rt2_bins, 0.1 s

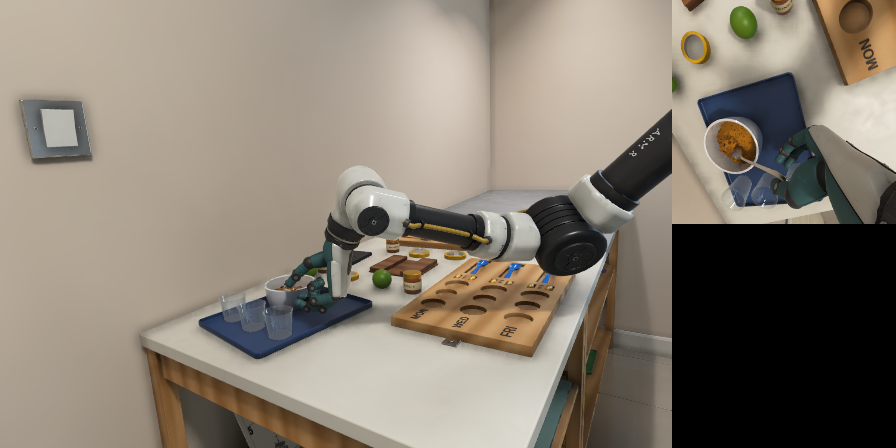R 534 -547 67, 80 -43 -42, -45 5 -89, 21, tips 15 28 125, 24 63 125, 6 65 125, -10 40 60, -22 40 54. Base. Camera 609 166 316, -21 -96 -18, -97 22 -7

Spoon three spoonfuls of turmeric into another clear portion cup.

0 128 128 128 128 128 128 201 128 128 128 128 129 129 128 128 128 128 128 128 128 128 128 128 128 128
